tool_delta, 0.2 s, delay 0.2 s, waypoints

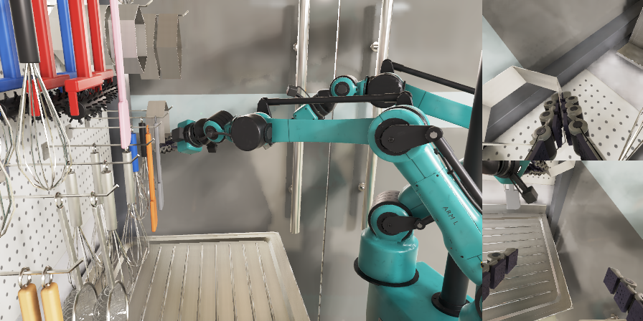R 83 257 1082, -73 61 32, 35 -7 93, 116. L -239 282 1095, -72 36 59, 3 87 -50, 1. Camera 621, 0 28 96, 100 0 0

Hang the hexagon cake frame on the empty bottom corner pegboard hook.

R500500500500500500500 L501516511499499499499
